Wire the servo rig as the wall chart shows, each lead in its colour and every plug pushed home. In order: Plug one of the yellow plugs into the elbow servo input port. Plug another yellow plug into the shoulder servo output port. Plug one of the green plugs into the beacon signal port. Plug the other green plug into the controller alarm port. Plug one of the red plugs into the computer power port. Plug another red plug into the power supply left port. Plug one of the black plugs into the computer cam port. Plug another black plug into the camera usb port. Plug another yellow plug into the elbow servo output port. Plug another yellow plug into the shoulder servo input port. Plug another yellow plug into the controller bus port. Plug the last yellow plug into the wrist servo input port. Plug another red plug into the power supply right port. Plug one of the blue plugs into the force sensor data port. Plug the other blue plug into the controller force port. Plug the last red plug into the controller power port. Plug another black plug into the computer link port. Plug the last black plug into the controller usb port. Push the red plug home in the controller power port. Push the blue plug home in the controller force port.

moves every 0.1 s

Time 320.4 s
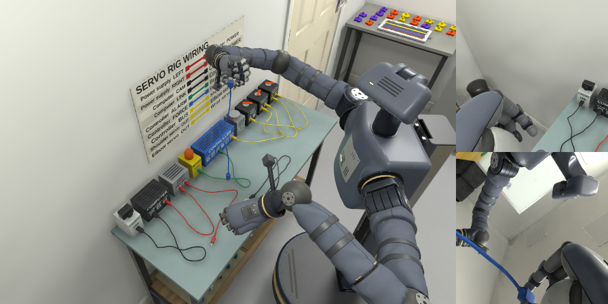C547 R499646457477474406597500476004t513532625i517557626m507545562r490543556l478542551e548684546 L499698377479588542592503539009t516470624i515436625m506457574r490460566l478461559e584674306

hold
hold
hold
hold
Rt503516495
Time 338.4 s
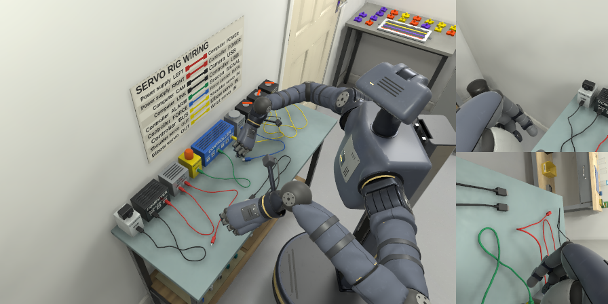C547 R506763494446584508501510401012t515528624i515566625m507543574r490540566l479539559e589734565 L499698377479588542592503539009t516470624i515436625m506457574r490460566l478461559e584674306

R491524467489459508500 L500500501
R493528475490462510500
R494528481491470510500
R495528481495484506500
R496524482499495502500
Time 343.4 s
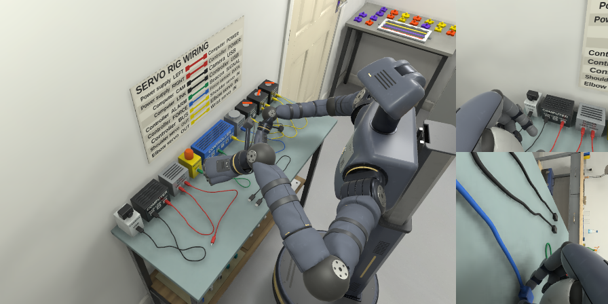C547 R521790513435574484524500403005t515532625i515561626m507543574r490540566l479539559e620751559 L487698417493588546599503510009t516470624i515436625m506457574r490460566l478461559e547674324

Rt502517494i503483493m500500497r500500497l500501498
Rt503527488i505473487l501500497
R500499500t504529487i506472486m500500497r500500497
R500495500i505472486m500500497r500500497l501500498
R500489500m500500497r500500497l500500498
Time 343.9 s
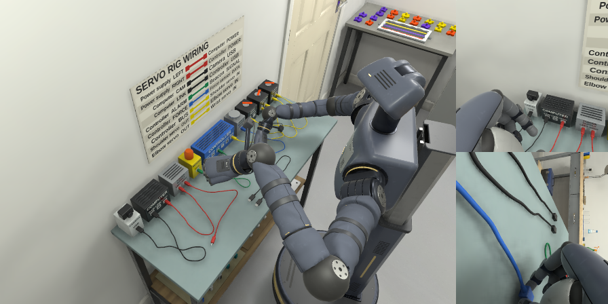C547 R521789513435574484524500403002t515535624i516559625m507544570r490540563l479539556e620751559 L487698417493588546599503510009t516470624i515436625m506457574r490460566l478461559e547674324

R500484500m500500497r500500497l500500498
R501486500m500500497r500500497l500500498
R501492500
Rm500500497r500501497l500501498
hold
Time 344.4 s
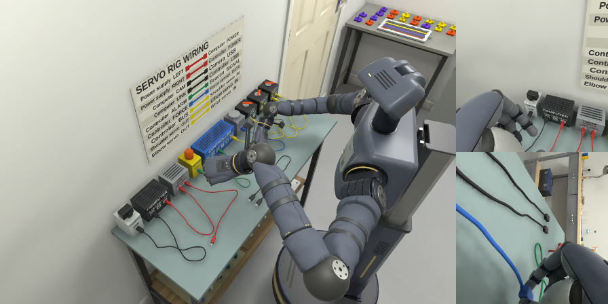C547 R522784513435574484524500403002t515535624i517559625m507544566r490540559l479540553e620749560 L487698417493588546599503510009t516470624i515436625m506457574r490460566l478461559e547674324

Rm500500497l500501498
R498496501500501500500m500501498r499501498
R497488503500504500500
R496481504500510500500
R495477504500517500500r500502499l500501499
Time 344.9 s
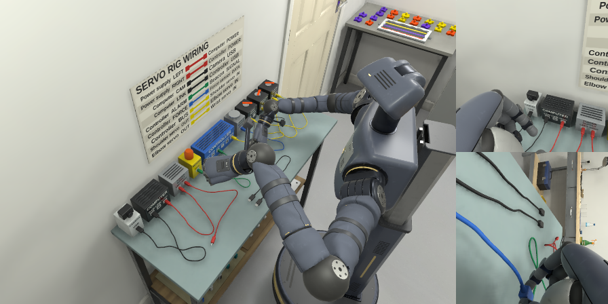C547 R520779514434575489516500401002t515535624i517559625m507545563r490542556l478541551e621747561 L487698417493588546599503510009t516470624i515436625m506457574r490460566l478461559e547674324

R493475505500523501500
R490474507500527502500
R485480511499529502500
R480492515499530501500
R481506515500528501500
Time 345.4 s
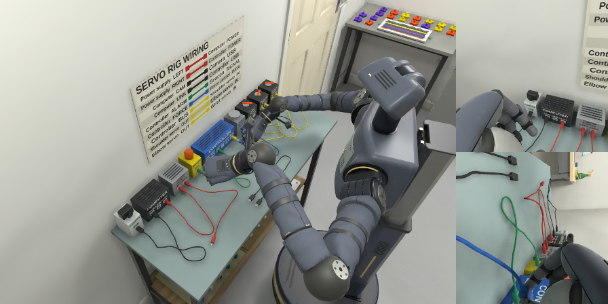C547 R513768521436573523466499406002t515535624i517559625m507545563r490543556l478542551e621747562 L487698417493588546599503510009t516470624i515436625m506457574r490460566l478461559e547674324

R486516511500525501500
R489522508500520501500
R490527507501512500500
R490526507501506500500
R489519508
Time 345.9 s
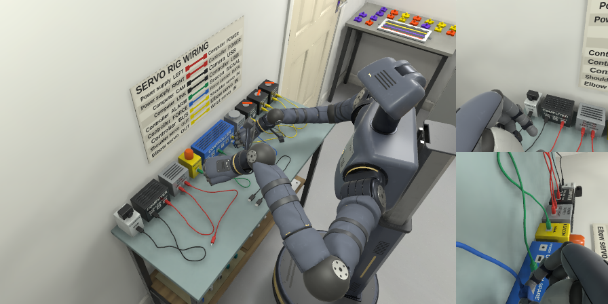C547 R506780526445573541439499421002t515535624i517559625m507545563r490543556l478542551e619758552 L487698417493588546599503510009t516470624i515436625m506457574r490460566l478461559e547674324

R491511507
hold
hold
Rt505528487
hold
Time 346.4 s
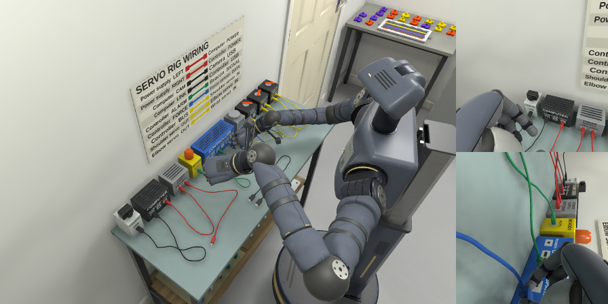C547 R504782528445572542439499421002t515535624i517559625m507545563r490543556l478542551e618758552 L487698417493588546599503510009t516470624i515436625m506457574r490460566l478461559e547674324

hold
R500500501498500500500
R500500501495501501500
R500500502494501502500
R500500502494501503500
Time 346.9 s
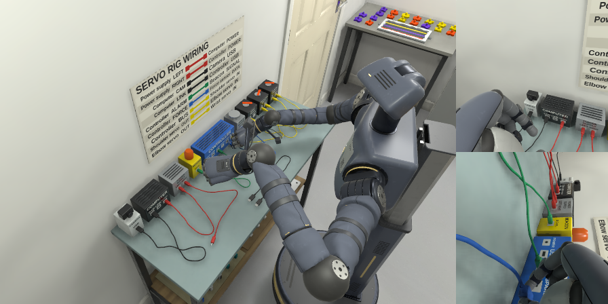C547 R504782528444574538438494421002t516535624i517559625m507545563r490543556l478542551e619758552 L487698417493588546599503510009t516470624i515436625m506457574r490460566l478461559e547674324

R499500503
R498501503499500500500
R497500502
R497500502
R497499502
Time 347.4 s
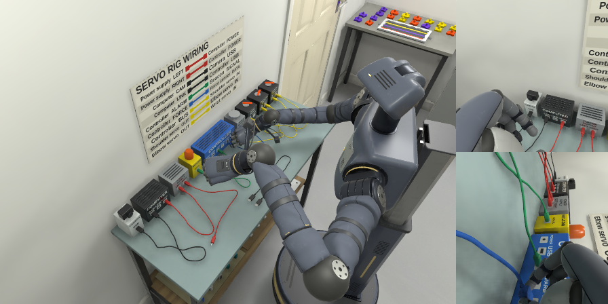C547 R503783530443574536438491422002t516535624i517559625m507545563r490543556l478542551e619757552 L487698417493588546599503510009t516470624i515436625m506457574r490460566l478461559e547674324

R497499502
R498500501
hold
hold
R498500502503497497500
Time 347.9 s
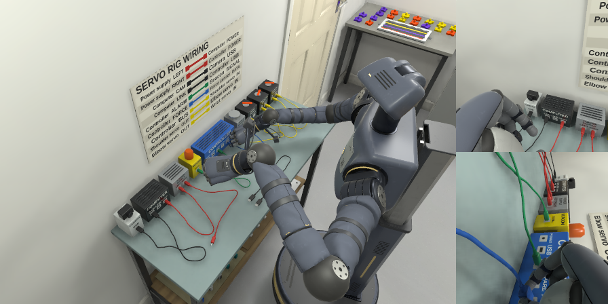C547 R502783530443574536438491422002t516535624i517559625m507545563r490543556l478542551e618757552 L487698417493588546599503510009t516470624i515436625m506457574r490460566l478461559e547674324

R497500504506493494500e487492506
R496500505505491495500e489489508
R496500505502490497500
R496500505501491499500
R495500506500494500500
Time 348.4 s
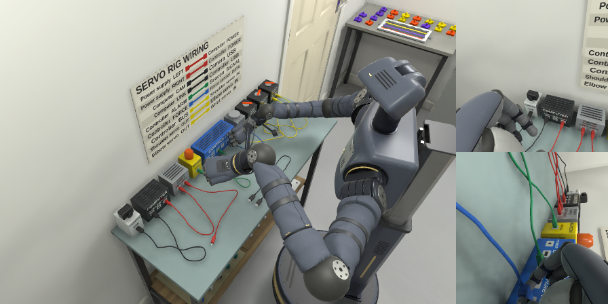C547 R501782531443576532451500413002t518535624i517559625m507545563r490543556l478542551e614751557 L487697417493588546599503510009t516470624i515436625m506457574r490460566l478461559e547674324

R494501507500497500500
R492501508500498500500
R492501509500496500500t500526488
R494502508500494500500
R495501507501499500500
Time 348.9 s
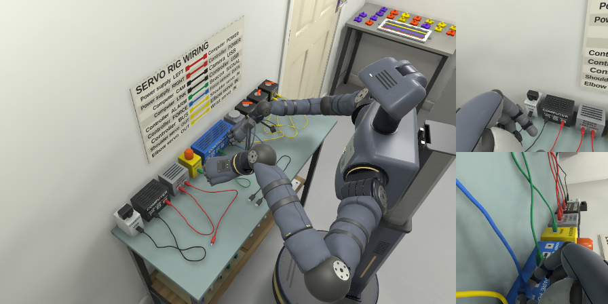C547 R499782533441576526459500409001t520536623i517560625m507545563r490543556l478542551e612749558 L487697416492588546599503510009t516470624i515436625m506457574r490460566l478461559e547674324

R495501505501506501500
R497502503500508501500t498524490
R499502501499506502500
R501502500498506502500
R502501499498506502500i505470485
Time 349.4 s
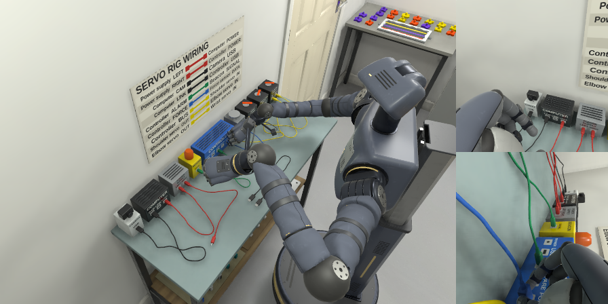C547 R500782532443576531449498414002t518536623i517560625m507545563r490543556l478542551e614751557 L487698416493588546599503510009t516470624i515436625m506457574r490460566l478461559e547674324

R502501499499504501500
hold
hold
Rt501520492i504477490
R500500501t500507498i501492498
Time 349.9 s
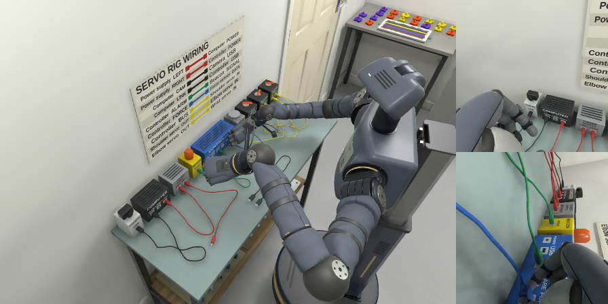C547 R500782532443575533446496416002t517535624i517560625m507545563r490543556l478542551e615753556 L487698417493588546599503510009t516470624i515436625m506457574r490460566l478461559e547674324

Rt500499500i499501500
R502500499t499498500i495502500
R507491496t500497500i498503500
R512482493500499500500t500497500i499502499
R511479492500494500500
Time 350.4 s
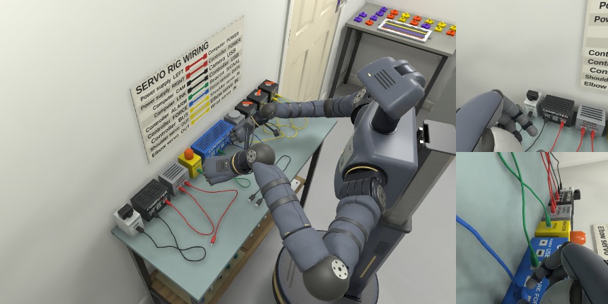C547 R503779531443575533447496415007t516532624i515564625m507545563r490543556l478542551e617752557 L487698417493588546599503510009t516470624i515436625m506457574r490460566l478461559e547674324

R505481491500488500500t500497500i500501500m500500502r500498504l500499504
R498488486500481500500t499497500m500499507l500499503
R493495481500475500500m500499505r500498507l501498506
R490498477501472500500r500500504l500500503
R490498475501471500500m499499504r500500502l500500503
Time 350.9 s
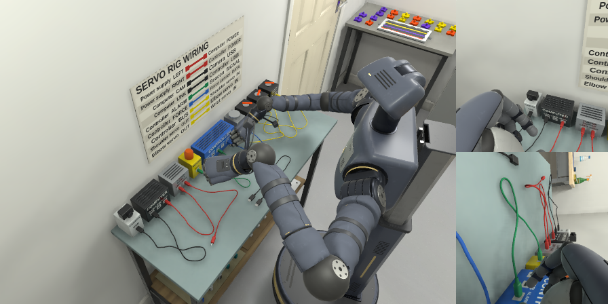C547 R501773521435575510482498402011t516529624i515565626m507543568r490541562l478540556e610746561 L487698417493588546599503510009t516470624i515436625m506457574r490460566l478461559e547674324

R490499475501471500500r500500502l500500502
R490500475501471500500r500500502
R490500475501470500500t500500501m500500502
R489500476500471501500i499500500m500501502r500500502l501500501
R489500477500473501500
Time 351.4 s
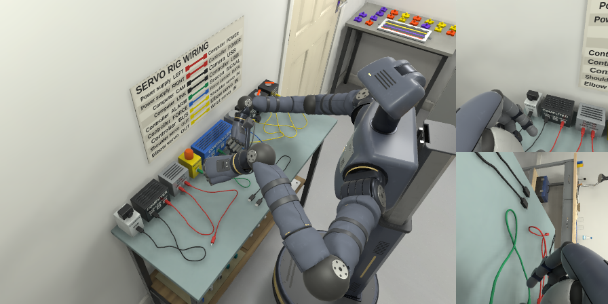C547 R496773506438574474538499407011t515528624i515565626m506542573r490541564l478540558e590744552 L487698417493588546599503510009t516470624i515436625m506457574r490460566l478461559e547674324

R491500478501476500500
R491499480501483500500m500501501r500499501l500499501
R493500482501490500500
R496500489500495500500
hold
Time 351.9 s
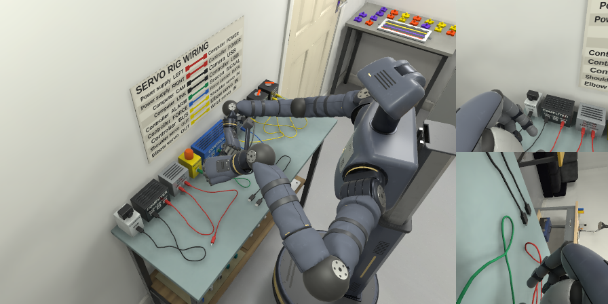C547 R492773495448575458563500422011t515528625i515565626m506544574r490540566l479539560e576740543 L487698416493588546599503510009t516470624i515436625m506457574r490460566l478461559e547674324

hold
hold
R500500500
B500500507
B500500519
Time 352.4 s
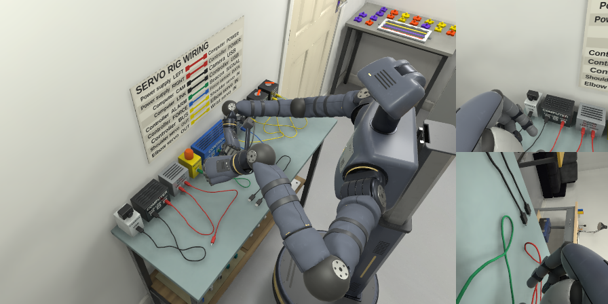C547 R492773494448574458563499422011t515528625i515565626m506544574r490540566l478539560e575740543 L487698416492588546599503511009t516470624i515436625m506457574r490460566l478461559e548674324

R500500499 B500500533
R500499498 L501500498 B500500545
R500499497 L501500497 B500500556
B500500564
R500500499 B500500570
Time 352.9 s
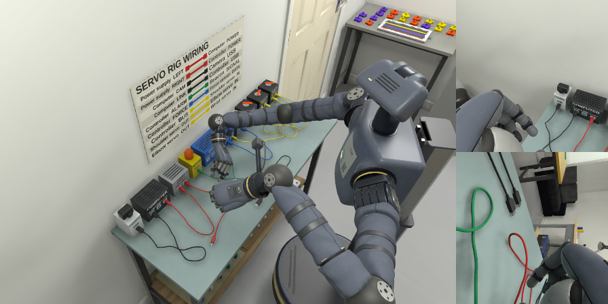C547 R484773468457574449576499435011t515528625i515565626m506544574r490540566l478539560e557740531 L494698390484588544596503529009t516470624i515436625m506457574r490460566l478461559e570674311

B500500573
B500500574
B500500572
B500500567
B500500560
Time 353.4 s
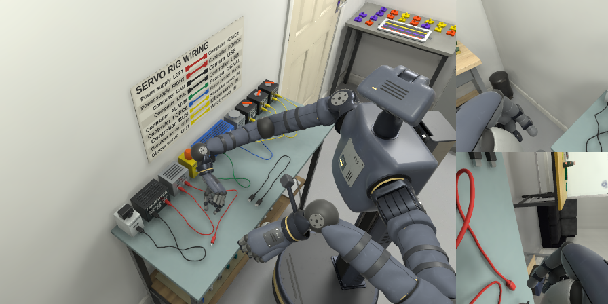C547 R481773428472575439591500458011t515528625i515565626m506544574r490540566l478539560e534740509 L512698356473588538584503554009t516470624i515436625m506457574r490460566l478461559e607674301

B500500551
B500500541
B500500529
R500500502 L499500501 B500500515
R499500503 L498500502
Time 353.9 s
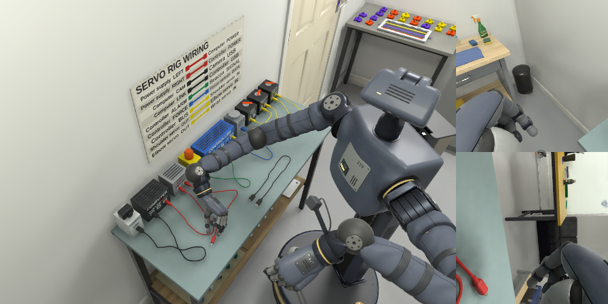C547 R484773408481575436596500471011t515528625i515565626m506544574r490540566l478539560e525740495 L524698341467588534576503565009t516470624i515436625m506457574r490460566l478461559e626674299

hold
hold
hold
hold
R500508501
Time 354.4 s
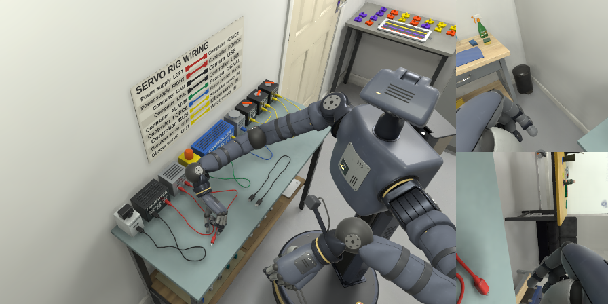C547 R483773409481574436596500471011t515528625i515565626m506544574r490540566l478539560e525740496 L524698341468588534576503565009t516470624i515436625m506457574r490460566l478461559e626674299

R499515502
R499516502500501500500
R499512501
R500507500
hold
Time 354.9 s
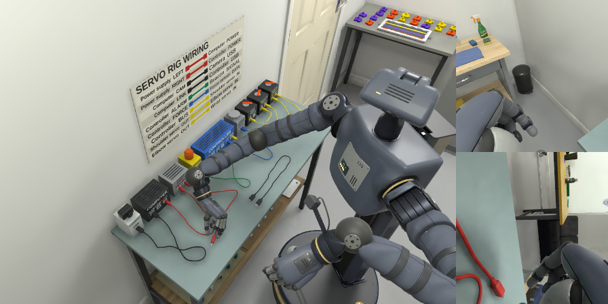C547 R483779409480574436595499470011t515528625i515565626m506544574r490540566l478539560e526743495 L523698341468588534576503565009t516470624i515436625m506457574r490460566l478461559e626674299

hold
hold
R501510504
R502520506
R501521505
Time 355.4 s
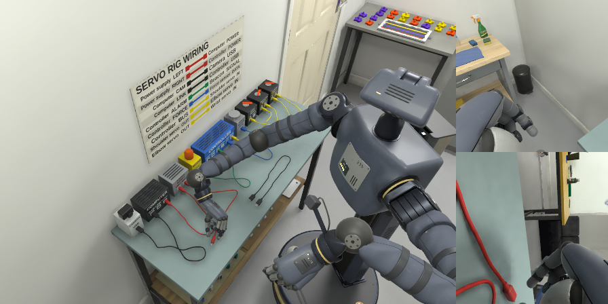C547 R483785411480574436595500470011t515528625i515565626m506544574r490540566l478539560e527744495 L523698341468588534576503565009t516470624i515436625m506457574r490460566l478461559e626674299

R501517503
R501512501
R500508500
R500504500
hold
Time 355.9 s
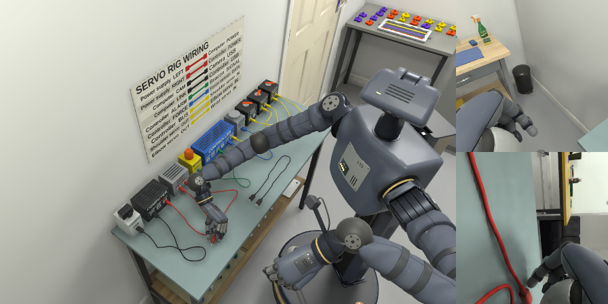C547 R483790411480574436595500470011t515528625i515565626m506544574r490540566l478539560e529746495 L524698341468588534576503565009t516470624i515436625m506457574r490460566l478461559e626674299

hold
Rt500506500i501494500
hold
Rt500506500i501494500
Rt500506500i500494500
Rt500506500i500494500
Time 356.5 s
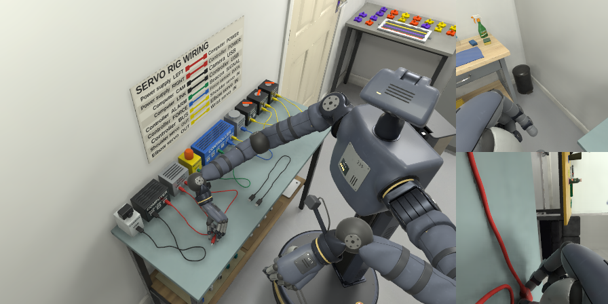C547 R483790411480574436595500470003t515534625i515559626m506544574r490540566l478539560e529746495 L524698341468588534576503565009t516470624i515436625m506457574r490460566l478461559e626674299

Rt501507498i501493498
Rt502518493i503482492m500500497r500500498l501501498
Rt503523490i504477489r500500497
Rt502515494i503486494m500500497l501500497
Rm500500497r500500497l501500497
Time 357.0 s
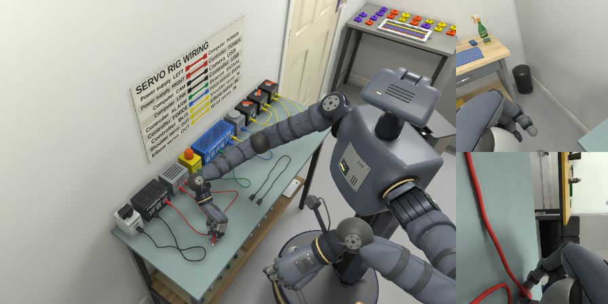C547 R483789411480574436595500470000t514536624i519558626m506544571r490540563l479539557e528746494 L524698341468588534576503565009t516470624i515436625m506457574r490460566l478461559e626674299

R500501502t503516494i499483493m500500497r500500497
R500497501t504520492i501481492m500500497r500500497l500500498
R500490500t503514495i501487495m500500497r500500497l500500498
R500483499m500500497l500500498
R500484500m500500497r500501497l500501498
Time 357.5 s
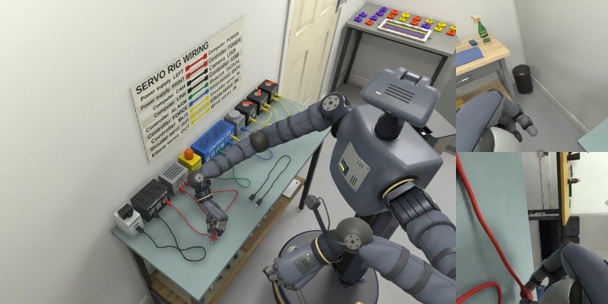C547 R483785411480574436595500470001t514536624i516558625m506544566r490540559l479540554e528745496 L524698341468588534576503565009t516470624i515436625m506457574r490460566l478461559e626674299

Rm500500497l500501498
R500498500500499500500
Rm500501498r499501498l500501499
hold
hold
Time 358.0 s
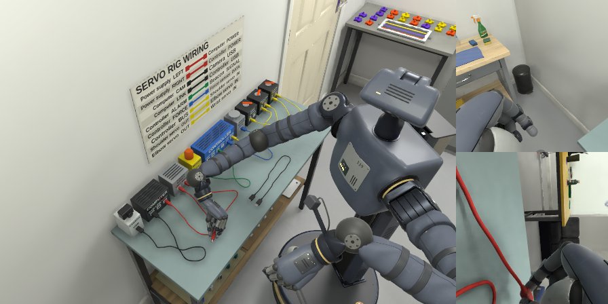C547 R483784411481575436596500471001t514536624i516558625m506545563r490541556l478541552e528744496 L523698341468588534576503565009t516470624i515436625m506457574r490460566l478461559e626674299

R501489506500503500500t503514495m500500499r500502499l500501499
R501477512500507500500
R502465517500513500500e505495536
R504458521500518500500
R504454523500521500500t503515495i503485494
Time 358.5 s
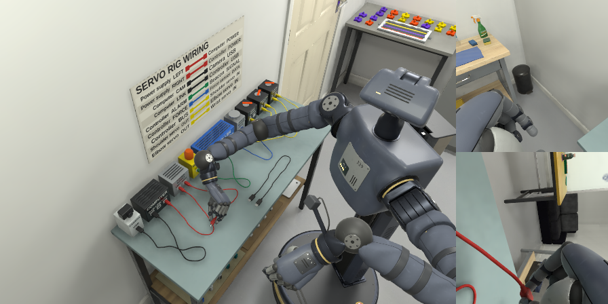C547 R484767420467575443587500450001t515536624i516558625m506545563r490543556l478542551e530743510 L523698341468588534576503565009t516470624i515436625m506457574r490460566l478461559e626674299

R503453522499522500500t503518494i503482493
R503454523499522500500t503514495i502486495
R504455524500522500500
R503457528500521500500
R503460532500521499500
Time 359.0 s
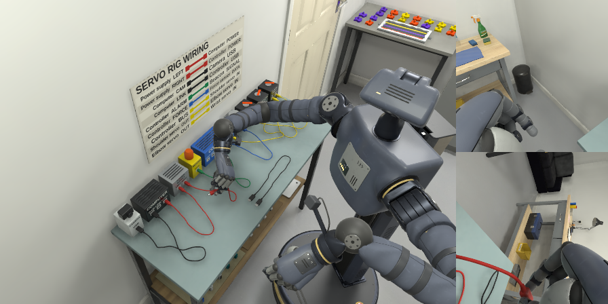C547 R485742435445574461558501419001t516536624i516558625m506545563r490543556l478542551e535735529 L523698341468588534576503565009t516470624i515436625m506457574r490460566l478461559e626674299

R503467537500522499500
R503473541500522500500t502515495i503485494
R504483545500522500500t501514496i502486495
R504492548500522500500t502517494i503483493
R503503549500522500500t501515495i502485495
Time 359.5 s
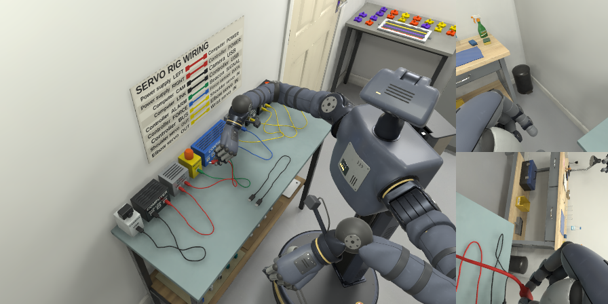C547 R486732460434574487520500402001t516536624i516558625m506545563r490543556l478542551e547723550 L523698341468588534576503565009t516470624i515436625m506457574r490460566l478461559e626674299

R502513547500522499500t502519493i503482493
R502523543500522500500t503522491i504479491
R502531538500522500500t503524490i505476489
R502538532500522500500t503527488i505473487
R501542527500522500500t504529487i506471485
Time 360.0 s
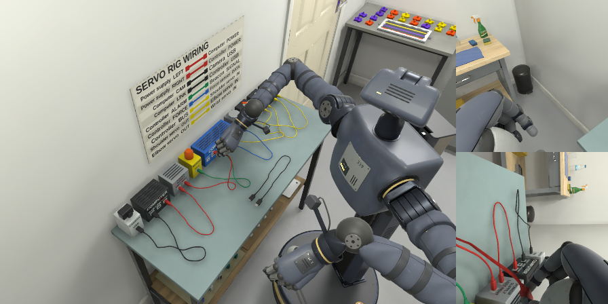C547 R487748483435575515478500403000t516536624i516558625m506545563r490543556l478542551e566704564 L524698341468588534576503565009t516470624i515436625m506457574r490460566l478461559e626674299

R501545524500522500500
R500546522500522500500
R499545520500521500500
R497544519501520500500e501538493
R495541517501515500500
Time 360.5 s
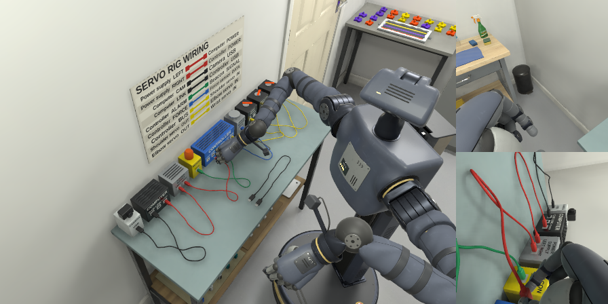C547 R487773495446575538443500418000t516536624i516558625m506545563r490543556l478542551e568715563 L524697341468588534576503565009t516470624i515436625m506457574r490460566l478461559e626674299

R493535513500508500500
R492525511500504500500t503526489i505474488
R490514509t502518493i504482492
R493506505t501513496i502487495
hold
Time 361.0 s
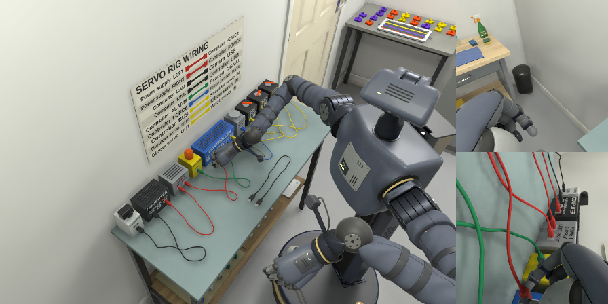C547 R483782500448575541438500421001t515536624i518558625m506545563r490543556l478542551e568723561 L523698341468588534576503565009t516470624i515436625m506457574r490460566l478461559e626674299

R500500500i499486495
Rt502514495
hold
R498500501500499499500
R496500502499498499500
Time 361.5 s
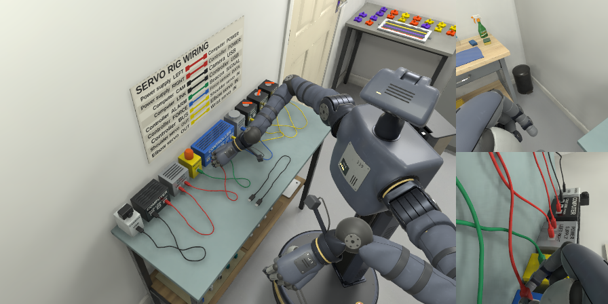C547 R482783500448575540439501421001t515536624i516558626m506545563r490543556l478542551e568723561 L523698341468588534576503565009t516470624i515436625m506457574r490460566l478461559e626674299

R496499502
R497500502500499500500
R497500502
R497500502
R497500502
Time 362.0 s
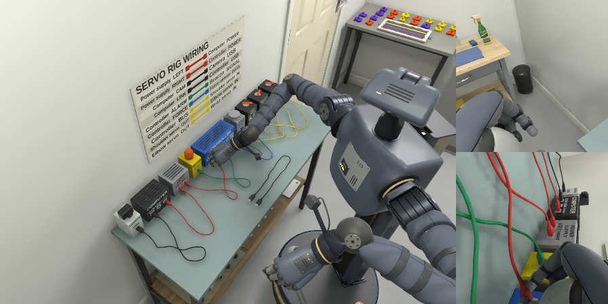C547 R480782501448575539440500420001t515536624i516558626m506545563r490543556l478542551e568722561 L523698341468588534576503565009t516470624i515436625m506457574r490460566l478461559e626674299

R497500502
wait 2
Rt501513496
hold
R500500501500499500500t501518493i503481492
R499500504500494500500t502521492i504478491
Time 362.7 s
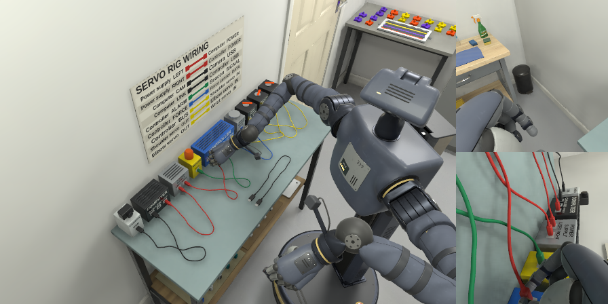C547 R480782501447575539441500419001t516536624i516558625m506545563r490543556l478542551e568721561 L524698341468588534576503565009t516470624i515436625m506457574r490460566l478461559e626674299

R498500506500489500500t502524490i505476489
R497500506500491500500t502526489i505473487
R495500505500495500500t503529487i506471485
R493501505t502529487
R493501506
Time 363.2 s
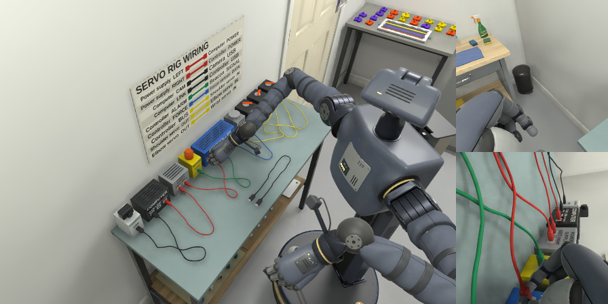C547 R479782502443576532451500413000t517536624i516558625m506545563r490543556l478542551e568715563 L524698341467588534576503565009t516470624i515436625m506457574r490460566l478461559e626674299

R493501506i506471485
R493501506
R494501506
R493500506
hold
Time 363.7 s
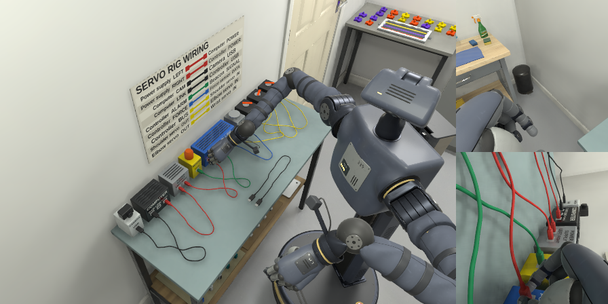C547 R478782503443576531452500412000t518537624i516558625m506545563r490543556l478542551e567715563 L524698341467588534576503565009t516470624i515436625m506457574r490460566l478461559e626674299

R494501506
R496501504501503500500t499528487
R498501502501506500500
R500501500500506501500
R502501499500505501500
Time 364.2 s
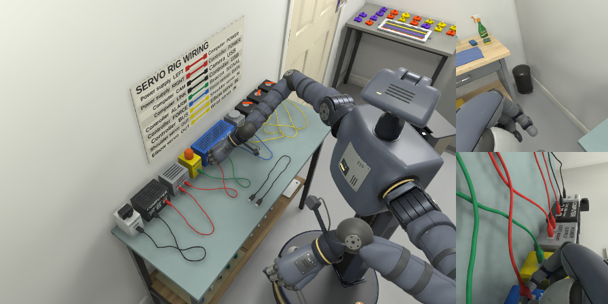C547 R478782503445576535447500416000t517536624i516558625m506545563r490543556l478542551e568718562 L524698341468588534576503565009t516470624i515436625m506457574r490460566l478461559e626674299

R502500499
Rt499521491i504477489
Rt500518493i504480491
Rt499515495i503483493
Rt500517494i500482493
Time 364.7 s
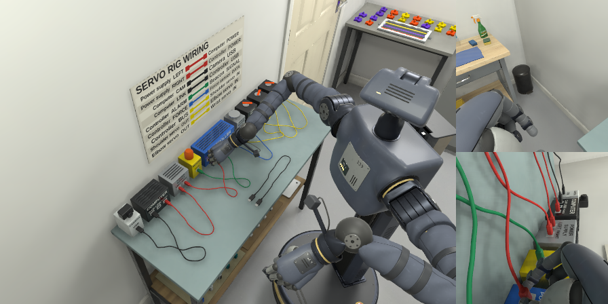C547 R479782503446575537444500417000t515536624i521557625m506545563r490543556l478542551e568719562 L523698341468588534576503565009t516470624i515436625m506457574r490460566l478461559e626674299

Rt501520493i499480491
R500500499t501513496i500487495
R499500499t501502499i501498499
R499500499t501499500i500501500
Rt501497500i501502500
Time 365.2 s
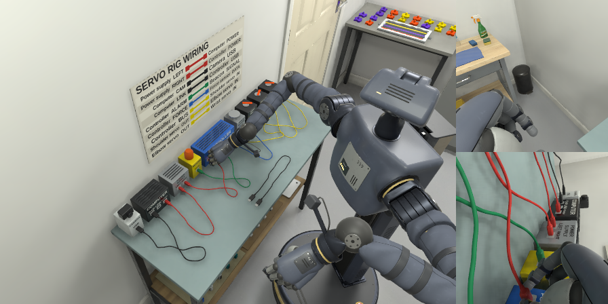C547 R479782503446576537444500417003t514535624i519559626m506545563r490543556l478542551e568719562 L524698341468588534576503565009t516470624i515436625m506457574r490460566l478461559e626674299

R502496499t501497500i501503500
R509488495500501500500t500496500i501503500
R515479490501500499500i501503500
R517473486502498498500i500501500m500499502r500499501l500499501
R516470485504495496500i497501500m500499506r500499502
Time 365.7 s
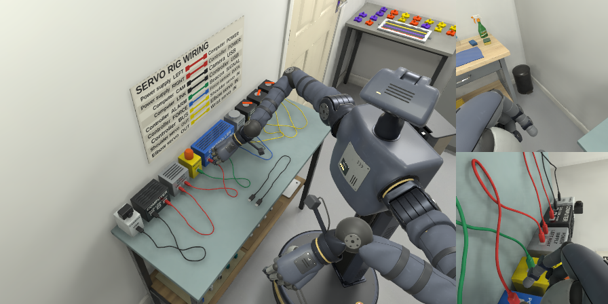C547 R484774499446576537445502416009t515530624i521563626m506545563r490543556l478542551e567714563 L524698341468588534576503565009t516470624i515436625m506457574r490460566l478461559e626674299

R513473485506490493500i497501500m500498507r500498506l501498505
R514477485508485490500i497501500m500499507r500499504l501499503
R518480482509480489500i497501500m500500506l501498506
R521483478508477489500r500498503
R524488475505475489500r500498504l500499504
